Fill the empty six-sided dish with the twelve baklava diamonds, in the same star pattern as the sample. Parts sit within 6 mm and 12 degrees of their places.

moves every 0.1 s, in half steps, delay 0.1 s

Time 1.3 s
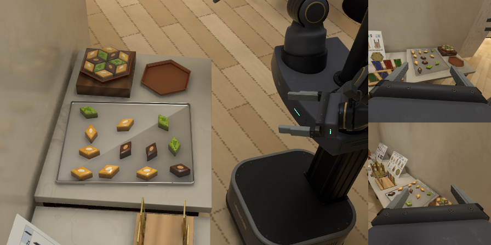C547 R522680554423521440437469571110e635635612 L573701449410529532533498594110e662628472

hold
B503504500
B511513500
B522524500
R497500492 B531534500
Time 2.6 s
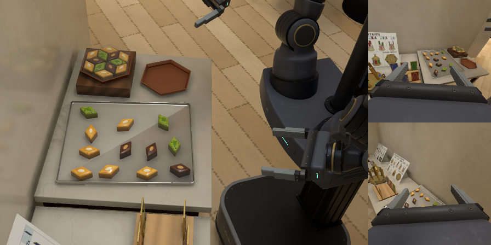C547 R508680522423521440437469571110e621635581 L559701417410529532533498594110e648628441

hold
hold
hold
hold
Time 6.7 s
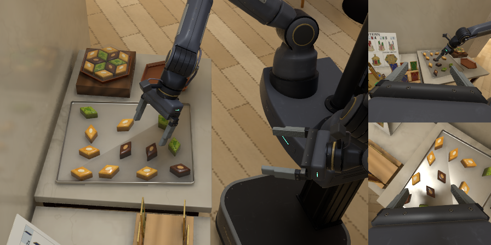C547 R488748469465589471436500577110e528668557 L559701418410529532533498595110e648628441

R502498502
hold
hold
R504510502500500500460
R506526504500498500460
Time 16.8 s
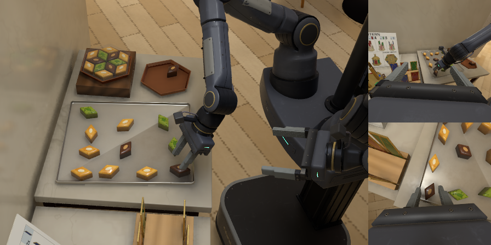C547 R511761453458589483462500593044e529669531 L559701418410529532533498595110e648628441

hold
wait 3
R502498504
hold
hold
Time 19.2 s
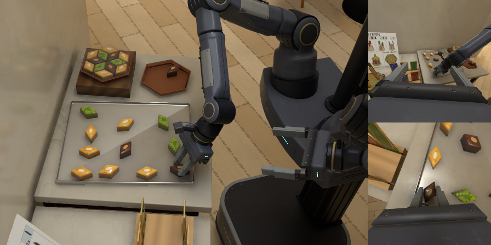C547 R511771453458589483462500593031e527675528 L559701418410529532533498595110e648628441

hold
R500482502500500500497
R500466506500502500496
R498450526500510500508
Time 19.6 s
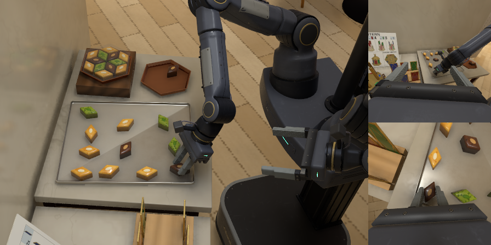C547 R511769453458589483462500593030e527675528 L559701418410529532533498595110e648628441

R496446554500520500500
R492458584500528500508
R491478602500532500500
R488492611500534500500
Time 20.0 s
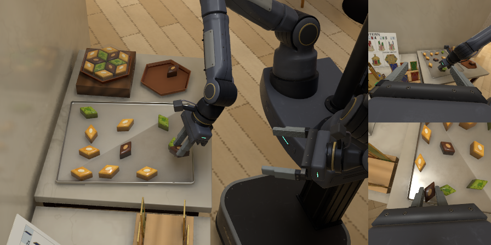C547 R509760466456589490477500597028e530666536 L559701418410529532533498594110e648628441

R489496609500534500500e510478563
R488498611500536500500
R490500614500536500500
R491500610502534500500
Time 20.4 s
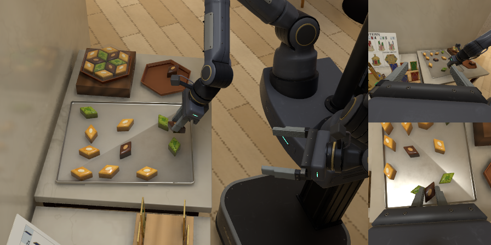C547 R507759489455589500502501600028e532660550 L559701418410529532533498594110e648628441

R491498608502534500500
R491498608500534500500
R491498610500534500500e526484558
R490500612500534500500
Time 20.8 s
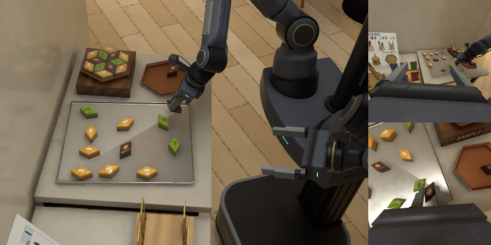C547 R505759512456589512527501596028e538655561 L559701418410529532533498594110e648628441

R491500610502534500500
R491498610502534500500
R493500606500534500500
R494502592500530500500
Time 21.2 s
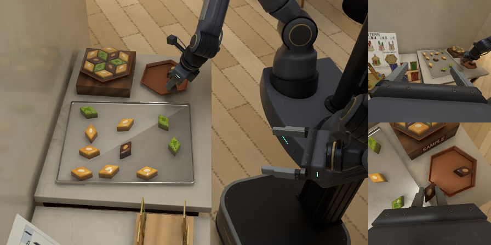C547 R503759535461589522549500587028e544652572 L559701418410529532533498594110e648628441

R495504574500524500500
R497508550500516500500
R500510530500510500500
R501506514
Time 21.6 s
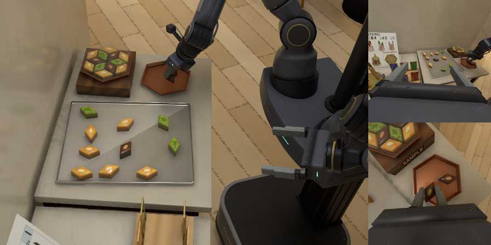C547 R501761548465589528562500578028e548650578 L559701418410529532533498595110e648628441

R502500504502502500500
hold
hold
hold
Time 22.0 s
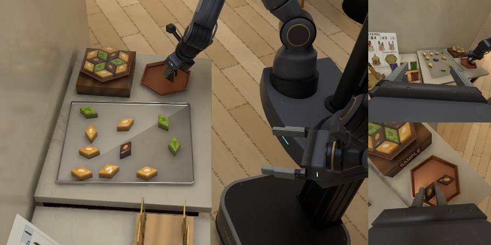C547 R501761550465589529564499577028e548651578 L559701418410529532533498595110e648628441

hold
hold
R502500498
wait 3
R502508500
R502520500
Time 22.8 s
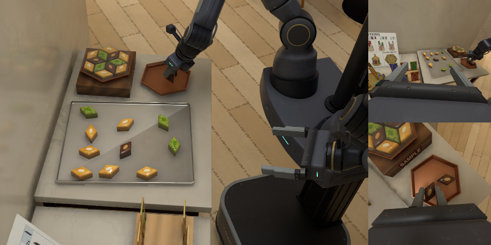C547 R501762549465589529564499577028e548651578 L559701418410529532533498595110e648628441

R502528500e478522504
R502530500
R502528502
R502522502
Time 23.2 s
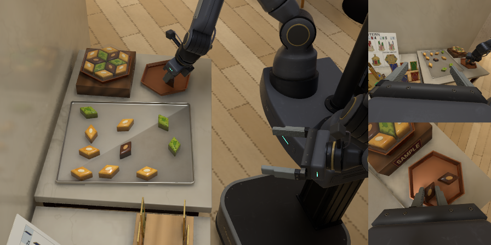C547 R501768549465589529564499577028e543655578 L559701418410529532533498595110e648628441

R502512500
R502508500498500500513
hold
hold
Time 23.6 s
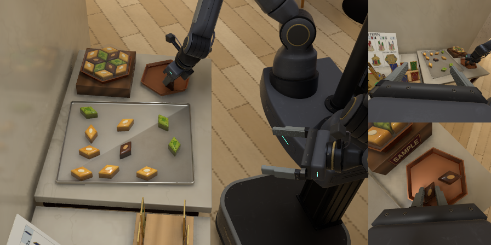C547 R501771549465589529564500577028e541657578 L559701418410529532533498595110e648628441

hold
hold
hold
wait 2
R502480500
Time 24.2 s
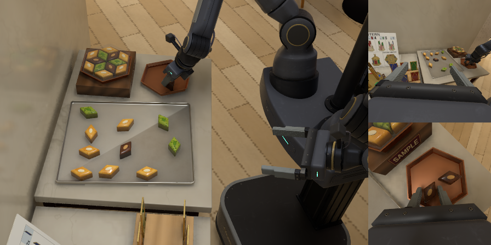C547 R501771549465589529564500577041e541657578 L559701418410529532533498595110e648628441

R500462496500496502504
R494448478502486502500
R483448455502474500500
R473460432500466500500
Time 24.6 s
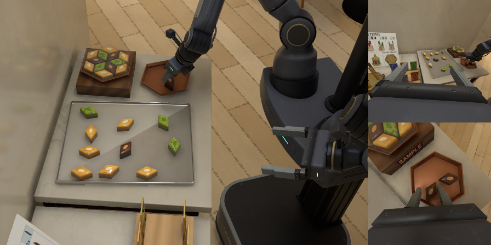C547 R501764548463589527560500580045e545653578 L559701418410529532533498595110e648628441

R468478418500462502500
R464490411500462502500
R464496411502460502500
R466498413500460502500
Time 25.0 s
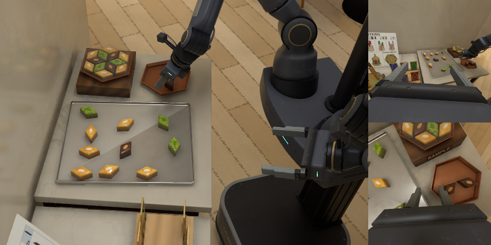C547 R494759531457589517538500593045e543653573 L559701418410529532533498595110e648628441

R466498411500460502500e468528476
R468498412500462502500e468530476
R466500409500460502500
R466498411498462504500
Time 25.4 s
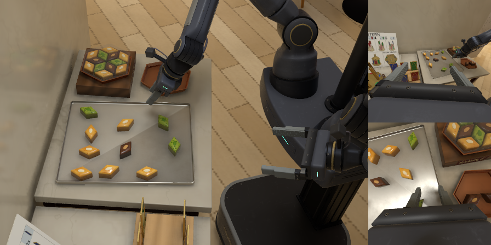C547 R486759513453588505510499600045e536659567 L559701418410529532533498595110e648628441

R466498411498462504500
R466498411500460502500
R468498414500460502500
R468498412498460502500
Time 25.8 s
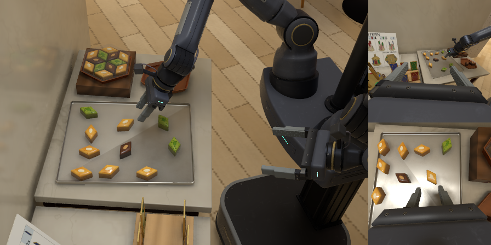C547 R479759494452588492482499598045e530665561 L559701418410529532533498595110e648628441

R470500416498462502500
R473504426498466502500
R478506438498472502500
R485510459500480502500
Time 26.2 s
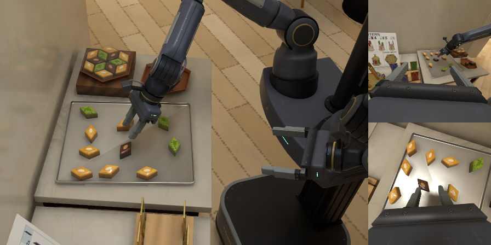C547 R472759476456587478456500590045e525673554 L559701418410529532533498595110e648628441

R492510475500486502500
R499506492
hold
R502500502
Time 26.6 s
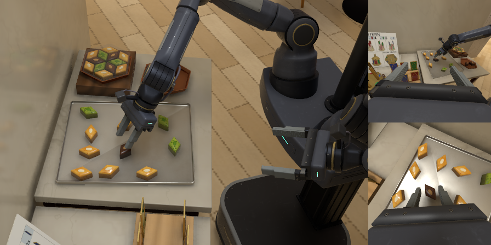C547 R470761470458587473446500584045e523678551 L559701418410529532533498595110e648628441

hold
hold
hold
R502512500
R502526500500500500497
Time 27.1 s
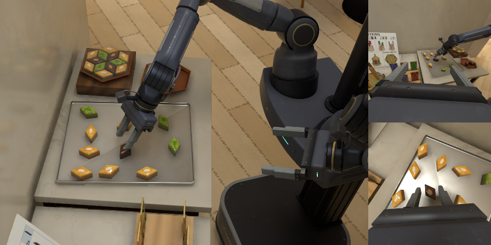C547 R470762470458587473446500584045e523678551 L559701418410529532533498595110e648628441

R502534502
R502534502
R502526502500500500497
R500516500
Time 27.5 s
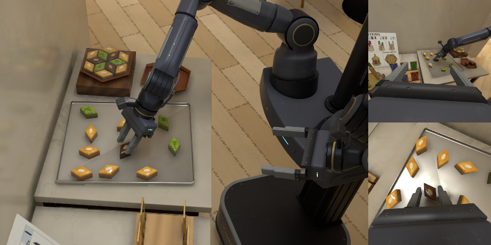C547 R470769470458587474446500584039e521681550 L559701418410529532533498595110e648628441

R500506500498500500497
hold
R502498502500500500497
hold
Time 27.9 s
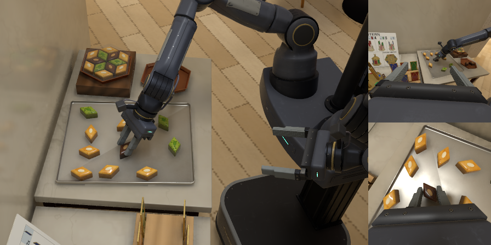C547 R469771470458587473446500584033e521682550 L559701418410529532533498595110e648628441

R502498500500500500497
hold
hold
hold
hold
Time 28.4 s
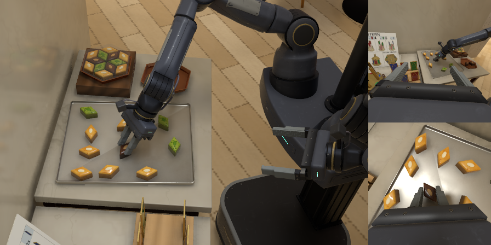C547 R470771470458587473446500584031e521682549 L559701418410529532533498595110e648628441

R502480502500500502497
R504462506500502502496
R506448528500512500508e514466523
R512448555500526500500e520456533
R517460581500536500508
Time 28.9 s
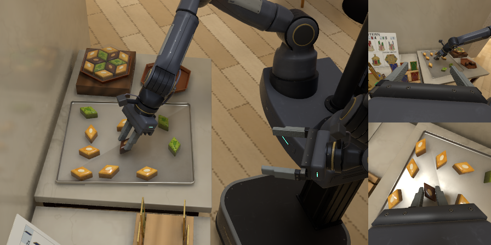C547 R470764472457586474449500586029e523678552 L559701418410529532533498595110e648628441

R520478594500538500500
R519492600500538500500
R521498604500540500500
R521500600500540498500
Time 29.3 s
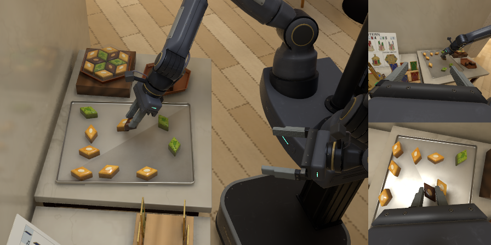C547 R474759490451586486474500596029e528668560 L559701418410529532533498595110e648628441

R521500602502540498500
R521500602502540500500
R523498602500540500500
R523498600500538500500
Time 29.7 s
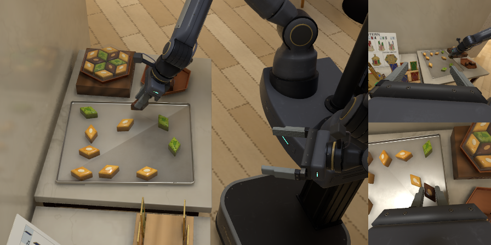C547 R478759512450586501502500600028e534661567 L559701418410529532533498595110e648628441

R523498602500538500500
R523498602500540500500e528484534
R523498602500540500500e528486534
R523500600500540500500
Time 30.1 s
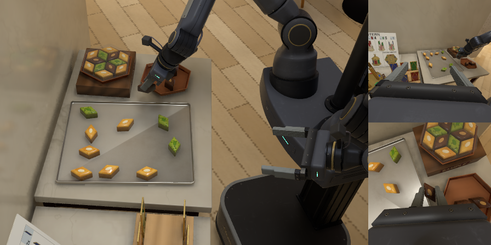C547 R482759532452586515530501595028e541656574 L559701418410529532533498595110e648628441

R521500598502538500500
R520502588502534498500
R517506573500528498500
R513508549500520500500
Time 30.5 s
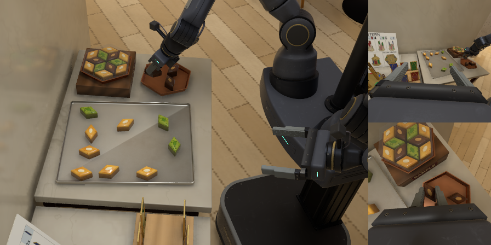C547 R487759552458586527554500584028e546653580 L559701418410529532533498595110e648628441

R510510531500514500500
hold
hold
R502498500
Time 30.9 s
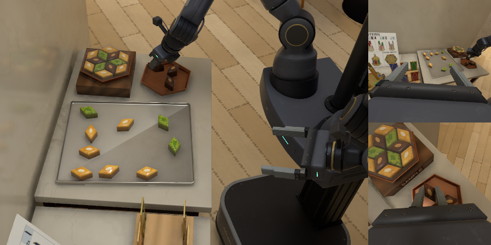C547 R489761560462587532563500577028e547653581 L559701418410529532533498595110e648628441

hold
R502500500
R500508500
R500520500
R502528500
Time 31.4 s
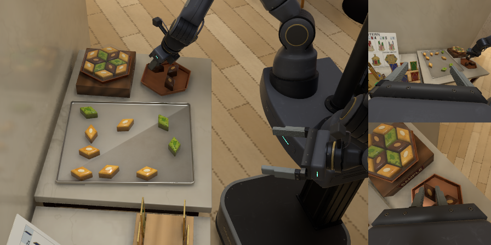C547 R488763560462587532563500577028e546654581 L559701418410529532533498595110e648628441

R502530500
R502528500500500502500
R502522500
R502514500
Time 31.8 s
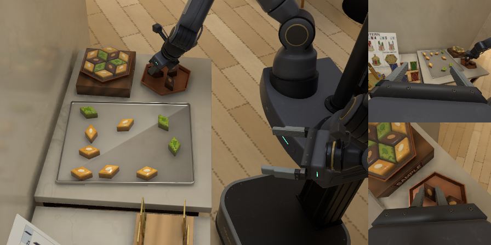C547 R488769560461586532563500577028e543658581 L559701418410529532533498595110e648628441

R502506500500500500513
hold
hold
hold
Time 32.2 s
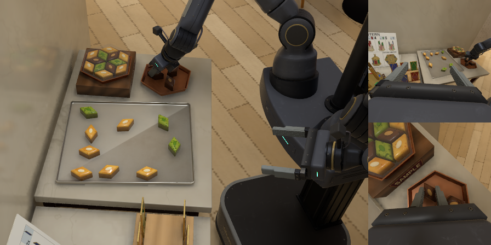C547 R488770560461587532563500577036e541659581 L559701418410529532533498595110e648628441

hold
hold
R502482500
R500464496500498500504
R492448475502490500500
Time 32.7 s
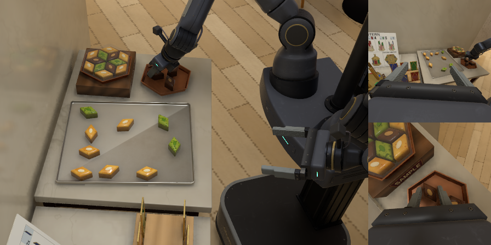C547 R489770560461587532563500577041e542658581 L559701418410529532533498595110e648628441

R481446453502482502500e513482491
R467456424502476504500e493496481
R460476407502472504500e474512470
R459490397502470502500e463522461
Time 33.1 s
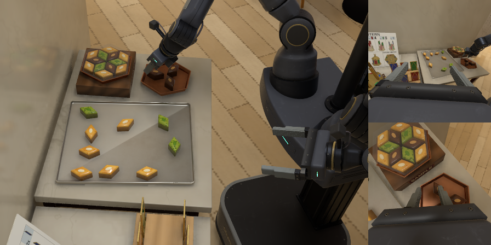C547 R484759551457586528554500584045e544655579 L559701418410529532533498595110e648628441

R459496397502470504500e461526459
R459498399502470504500e463528459
R457498397502468504500
R457498397500468504500
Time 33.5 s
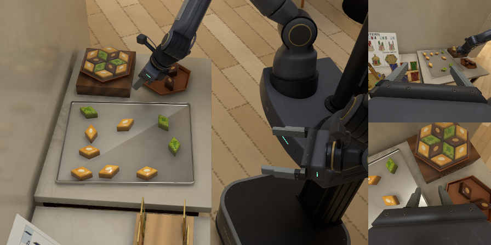C547 R475759529450584519535500594045e536660570 L559701418410529532533498595110e648628441

R459498397500470506500
R459498395500470506500
R459498395500468506500
R457498397500468504500
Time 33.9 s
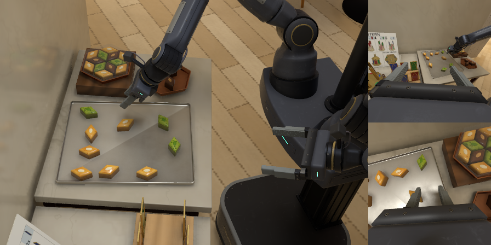C547 R466758507444583508514500599045e529666560 L559701418410529532533498595110e648629441

R457498397500468504500
R459496397500470506500
R459496397498470506500
R459498397498470504500
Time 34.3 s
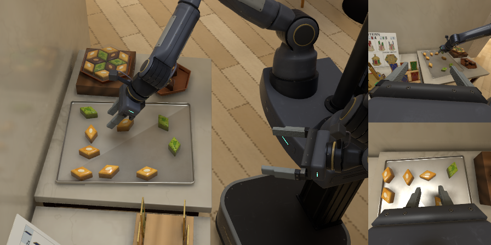C547 R457758486442581495491499600045e524674549 L559701418410529532533498595110e648629441

R459498397498468504500
R459498397498468506500
R460498403498472506500
R466502413498474504500
